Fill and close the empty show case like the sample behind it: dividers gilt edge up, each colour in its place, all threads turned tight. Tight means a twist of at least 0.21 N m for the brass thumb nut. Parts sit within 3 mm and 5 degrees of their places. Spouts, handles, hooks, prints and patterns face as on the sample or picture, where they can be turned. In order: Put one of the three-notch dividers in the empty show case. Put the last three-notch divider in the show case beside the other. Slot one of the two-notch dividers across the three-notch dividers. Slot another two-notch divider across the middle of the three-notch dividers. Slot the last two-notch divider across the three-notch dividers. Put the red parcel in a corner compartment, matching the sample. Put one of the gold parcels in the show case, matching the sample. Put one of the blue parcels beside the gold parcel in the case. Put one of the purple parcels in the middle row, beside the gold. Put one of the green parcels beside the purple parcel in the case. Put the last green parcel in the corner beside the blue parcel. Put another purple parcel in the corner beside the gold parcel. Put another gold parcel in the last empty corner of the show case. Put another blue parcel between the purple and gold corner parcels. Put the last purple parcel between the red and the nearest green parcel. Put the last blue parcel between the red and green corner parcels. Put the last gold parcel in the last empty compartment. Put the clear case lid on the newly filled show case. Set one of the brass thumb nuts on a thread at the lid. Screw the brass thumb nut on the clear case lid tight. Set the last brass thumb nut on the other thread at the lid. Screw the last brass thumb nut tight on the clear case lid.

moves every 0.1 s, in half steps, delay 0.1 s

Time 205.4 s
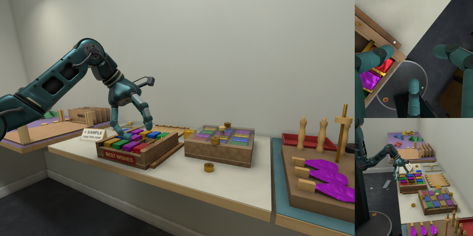C512 R476530361543587477464493407067t500458652i536521653m463521652e402515323

R540496439504518490500
R526498461502510494500
R510500485
R503500497498500499500
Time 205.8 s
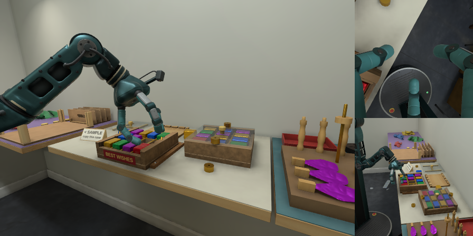C512 R482529352545586475456498410067t500458652i536521653m463521652e400515322

hold
hold
B497500496
B489500485
